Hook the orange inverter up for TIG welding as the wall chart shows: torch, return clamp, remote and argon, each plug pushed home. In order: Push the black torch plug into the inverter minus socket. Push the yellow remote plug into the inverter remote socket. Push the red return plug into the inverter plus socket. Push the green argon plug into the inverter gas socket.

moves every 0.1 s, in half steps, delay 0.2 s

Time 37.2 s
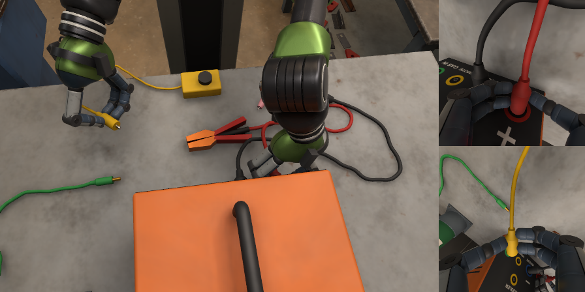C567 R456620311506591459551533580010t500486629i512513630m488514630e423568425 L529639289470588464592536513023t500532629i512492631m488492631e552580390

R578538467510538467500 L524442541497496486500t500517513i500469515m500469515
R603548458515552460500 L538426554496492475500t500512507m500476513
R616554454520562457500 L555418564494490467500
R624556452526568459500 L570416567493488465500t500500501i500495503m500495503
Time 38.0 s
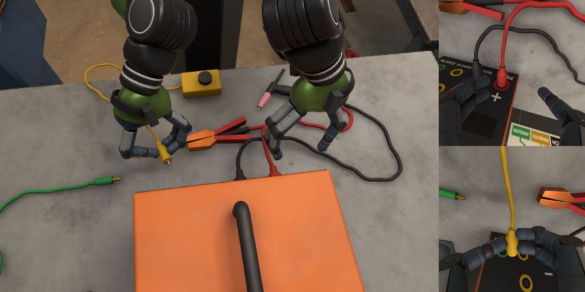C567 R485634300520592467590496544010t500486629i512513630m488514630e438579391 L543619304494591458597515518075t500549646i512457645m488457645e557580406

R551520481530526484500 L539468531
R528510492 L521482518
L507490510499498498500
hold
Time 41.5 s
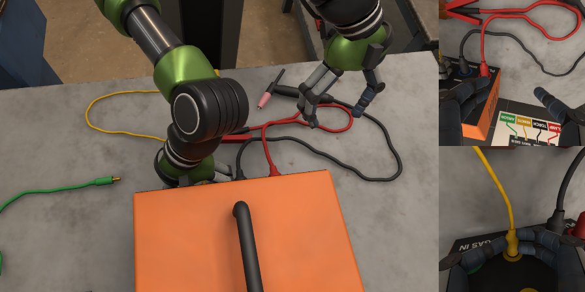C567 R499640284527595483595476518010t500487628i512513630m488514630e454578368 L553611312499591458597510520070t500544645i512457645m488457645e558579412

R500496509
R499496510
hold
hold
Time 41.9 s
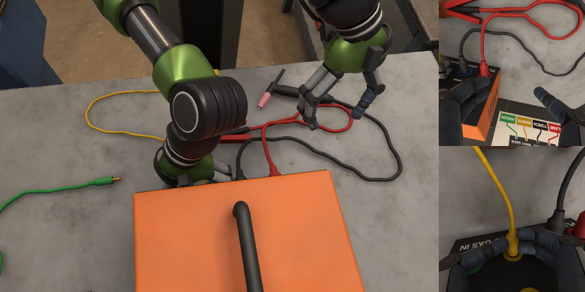C567 R499640284528594482595476518009t500488627i512513631m488514631e453579370 L553611311499591458597510520070t500544645i512457645m488457645e558579412

Rt500515490i500485490m500484490
R499498507
hold
Rt500508496i500492496m500491496
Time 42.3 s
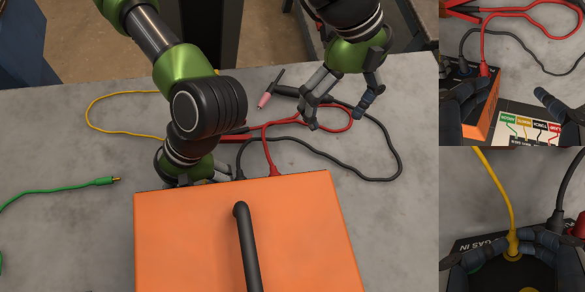C567 R499640284527594482595476518009t500488627i512513631m488514631e453579370 L553611311499591458597510520070t500544645i512457645m488457645e558579412

R500498504t500501500i500499500m500499500
R499496503t500499500i500501500m500501500
R497494504t500497500i500503500m500503500
R497488506t500497499i500504499m500504499
R491478509t500492500i500509499m500508499
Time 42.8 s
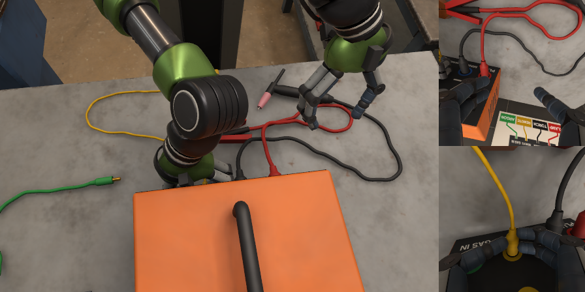C567 R499640285527595482595476518012t500486628i512515631m488515631e453579370 L553611311499591458597510520070t500544645i512457645m488457645e558579412

R485466515493492504500t500484501i500515499m500514499
R477458521480480509500t500486502
R469458526461464516500i500508500
R461462525444450523500t500496501
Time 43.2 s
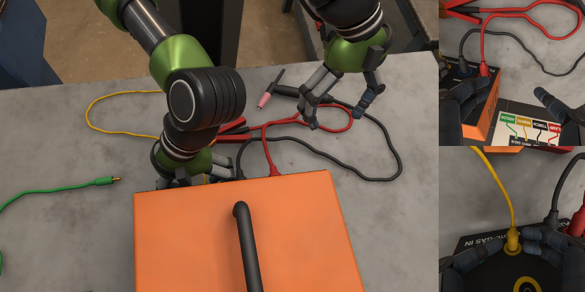C567 R497635286527594480595478522037t500473629i512527630m488527630e451579373 L553611311499591458597510520070t500544645i512457645m488457645e558579412

R455470522435440531500
R453478518433432536500t500499500
R451486515434430542500t500499500
R453492514439428547500
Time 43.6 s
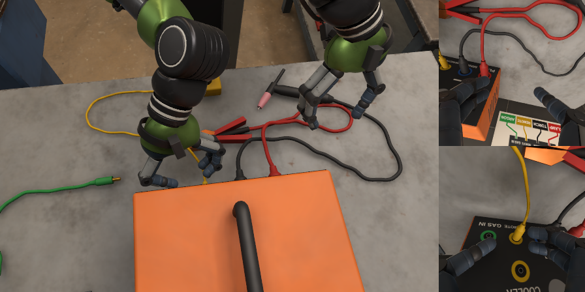C567 R490630289522588458585504553044t500469629i512530631m488530630e439580389 L553611311499591458597510520070t500544645i512457645m488457645e558579412

R450496513443426551500
R449498514448426555500
R446504513458428557500
R446508513468432554500
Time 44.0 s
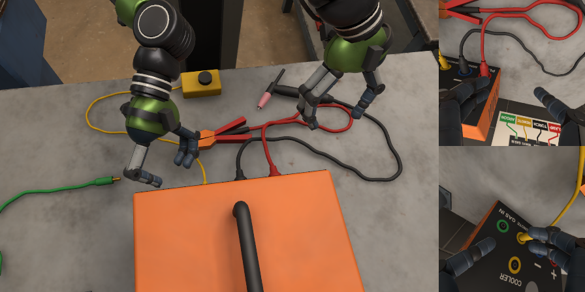C567 R482628290520577440552544573045t500468629i512530631m488530630e429576404 L553611311499591458597510520070t500544645i512457645m488457645e558579412

R447514511482440546500
R447516508493448533500
R449518507505456522500
R446516506515460515500
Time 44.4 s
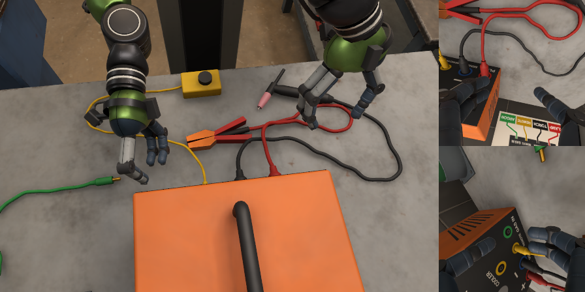C567 R475629291522573436514563576045t500468629i512530631m488530630e428574413 L553611311499591458597510520070t500544645i512457645m488457645e558579412

R444514505522464515500
R437516505531466520500
R429526507543472525500
R422534508555482527500
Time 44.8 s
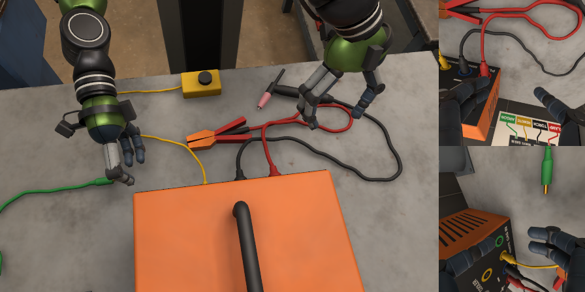C567 R466632292527580447490557581045t500468629i512530631m488530630e439573418 L553611311499591458597510520070t500544645i512457645m488457645e558579412

R419540510565494524500
R419540510570508517500
R430534508565516511500
R448524505551516507500
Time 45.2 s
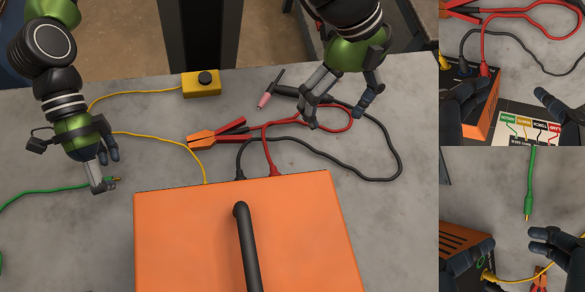C567 R453639293519596480475524594045t500468629i512530631m488530630e447577406 L553611311499591458597510520070t500544645i512457645m488457645e558579412

R469516505533512503500
hold
R496502505507504501500
hold
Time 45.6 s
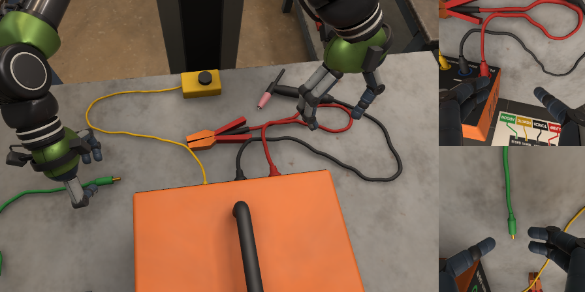C567 R445643294516599501483501599045t500468629i512530631m488530630e446579396 L553611311499591458597510520070t500544645i512457645m488457645e558579412

hold
hold
R502524499t500504500i500496500m500496500
R503548496t500505500i500495500m500495500
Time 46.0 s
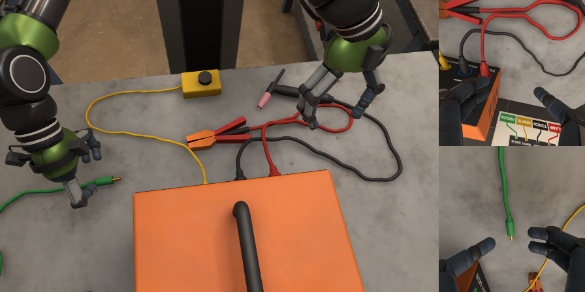C567 R445643295516599502484500599045t500468629i512530631m488530630e446579396 L553611311499591458597510520070t500544645i512457645m488457645e558579412

R503562496t500505500i500495500
R501558497500500500500t500505500i500495500m500495500
R501542502t500505500i500495500m500495500
R501526502t500505500i500495500
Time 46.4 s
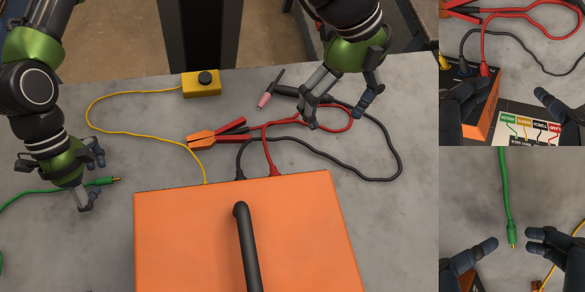C567 R446651294516599503483500599035t500474629i512525630m488525630e446579394 L553611311499591458597510520070t500544645i512457645m488457645e558579412

Rt500505500i500495500m500495500
Rt500505500i500495500m500495500
Rt500505500i500495500
Rt500505500i500495500m500495500
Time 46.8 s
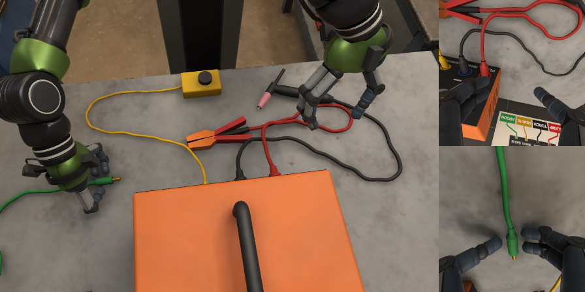C567 R446654294516599503483500599023t500480629i512519630m488520630e446579393 L553611311499591458597510520070t500544645i512457645m488457645e558579412

Rt500505500i500495500m500496500
Rt500505500i500495500m500495500
Rt500505500i500495500m500495500
Rt500501500i500499500m500500501
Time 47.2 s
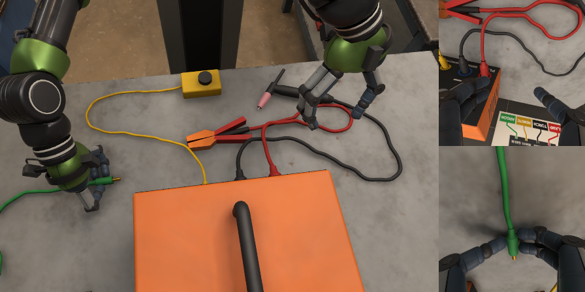C567 R446654294516599503483500599013t500485630i512514631m488515630e446579393 L553611311499591458597510520070t500544645i512457645m488457645e558579412

Rt500507495i500495497m500496497
Rt500514489i500489493m500490494
Rt500519485i500485490m500485491
Rt500516488i500485491m500487492
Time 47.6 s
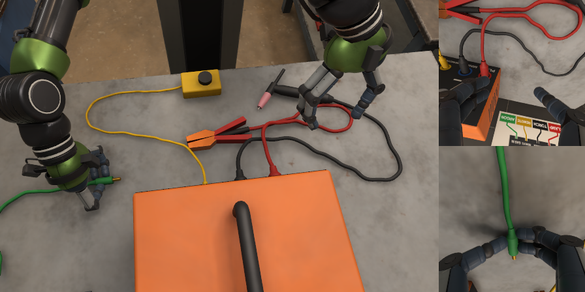C567 R446654294516599503483500599009t500488628i512513630m488514630e446579393 L553611311499591458597510520070t500544645i512457645m488457645e558579412

Rt500515490m500486492
Rt500514492i500484491
R501494502
R504480503494498501500
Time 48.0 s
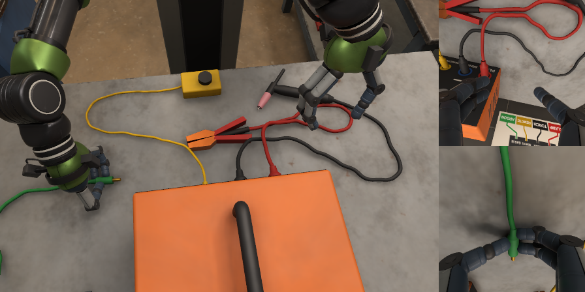C567 R446654294516599503483500599007t500490626i512513630m488514630e446579393 L553611311499591458597510520070t500544645i512457645m488457645e558579412

R510462501480496501500
R524444503455492501500
R539434504436494500500
R549432507425504495500
